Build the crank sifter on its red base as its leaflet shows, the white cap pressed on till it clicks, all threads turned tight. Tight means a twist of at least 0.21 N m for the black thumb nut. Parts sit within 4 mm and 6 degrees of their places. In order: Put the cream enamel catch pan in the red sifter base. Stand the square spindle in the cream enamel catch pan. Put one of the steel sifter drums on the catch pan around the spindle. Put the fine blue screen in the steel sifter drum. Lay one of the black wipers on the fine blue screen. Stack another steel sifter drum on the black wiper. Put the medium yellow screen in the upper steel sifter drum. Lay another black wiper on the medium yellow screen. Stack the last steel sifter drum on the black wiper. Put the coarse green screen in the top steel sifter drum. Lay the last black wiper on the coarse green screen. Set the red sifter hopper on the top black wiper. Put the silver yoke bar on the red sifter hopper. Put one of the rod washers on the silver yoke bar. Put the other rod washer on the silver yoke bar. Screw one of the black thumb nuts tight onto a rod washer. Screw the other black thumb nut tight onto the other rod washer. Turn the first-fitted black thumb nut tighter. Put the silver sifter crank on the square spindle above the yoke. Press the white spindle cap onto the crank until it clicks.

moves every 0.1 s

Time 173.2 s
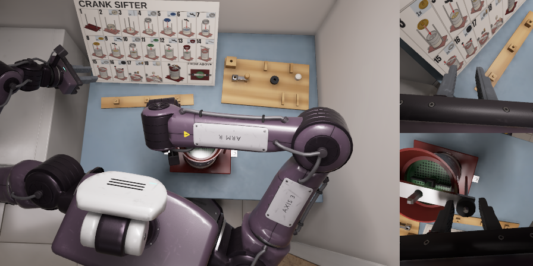C576 R482725301500600500404500471039e552640279 L416748359552578535557500418029e348707269

R501498499
R501492499
R502484499500499500500e500491492
R505475499500495500500e500481480
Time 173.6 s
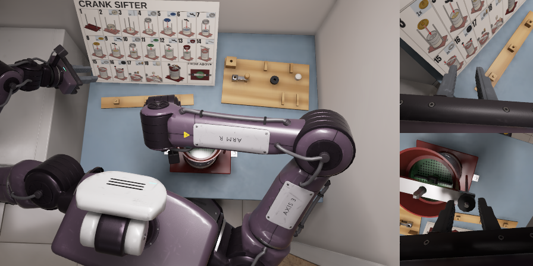C576 R482722302500600500404500471037e552638277 L416748359552578535557499418029e348707269

R509468500500489500500e502477473
R523470503500481500500e511483472
R537479507500473500505e519490473
R546490513500466500500e520495475
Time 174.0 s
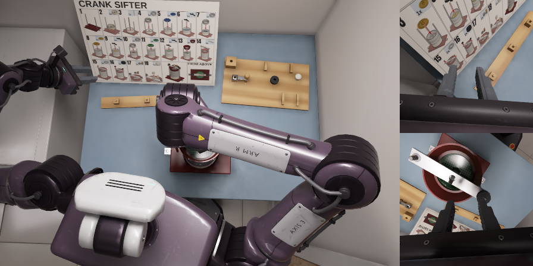C576 R494709304500600500421500439037e557630264 L416748359552578535557500418029e348707269

R549498517500461500500e517498479
R545505518500459500500e513499485
R540509518500458500500e508500490
R537512519501458499500e504500495
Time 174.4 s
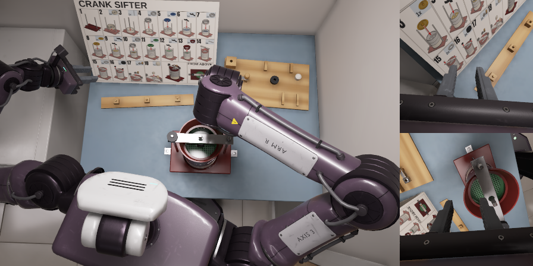C576 R514712313499600500472499404042e564630256 L416748359552578535557500418029e348707269

R535514519501458499500e502500498
R533515519501458500500e500501501
R531516520501458500500e499501504
R530517520501458500500e502507510
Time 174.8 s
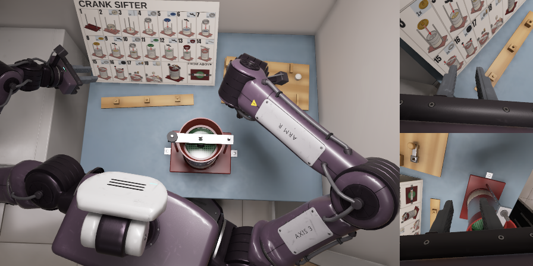C576 R528719322499600500535500406042e565630256 L416748359552578535557500418029e348707269

R528518519501458500500e504511514
R527519520501458500500e506515517
R526520521501458500500e507518519
R525521520501459500500e507520520
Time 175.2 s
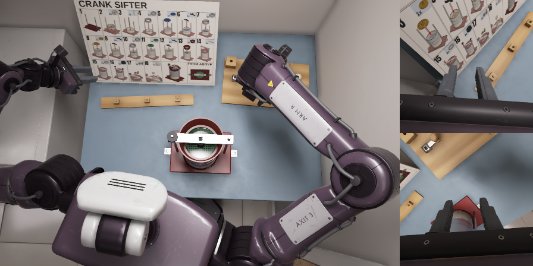C576 R538727331499600500580500440042e568637263 L416748359552578535557500418029e348707269

R525521521501458499500e506521520
R524522522501458499500e504522521
R523524523500458500500e502522521
R523526524500458500500e500524522
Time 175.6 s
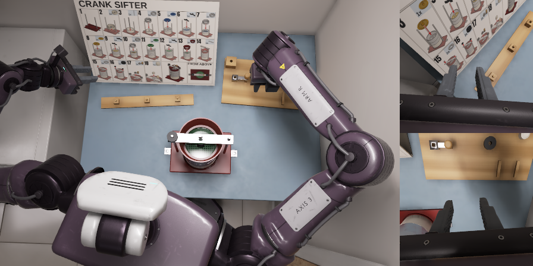C576 R550739343500600499600500508042e570646271 L416748359552578535557500418029e348707269

R524528525501458500500e498526522
R524531528501458500500e496530524
R524534530501459500500e492534527
R523536529501463500500e487535528
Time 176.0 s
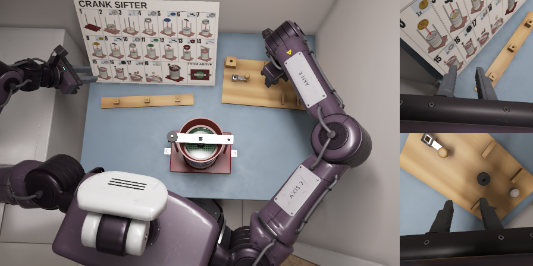C576 R561754356500600499576500565042e569659282 L416748359552578535557500418029e348707269

R520535527501468500500e484536526
R512527519501478500500e486531520
R506517509501488500500e492524512
R502507503501495500500e495512506
